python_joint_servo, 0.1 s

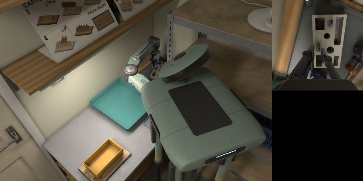R joints -32 102 91 83 -101 -86 -12, 816 -117 81, 8 -5 -100, -63 -78 -1, 20. Torso joints 618. Base. Camera -563 380 1300, 68 -15 -71, -30 -95 -9
arm.servo_j([-0.550, 1.784, 1.581, 1.441, -1.757, -1.500, -0.212])
arm.gripper.move(0.020)
torso.move(0.618)
base.move(0.000, 0.000, 0.000)

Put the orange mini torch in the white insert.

arm.servo_j([-0.635, 1.789, 1.564, 1.493, -1.770, -1.512, -0.096])
arm.gripper.move(0.039)
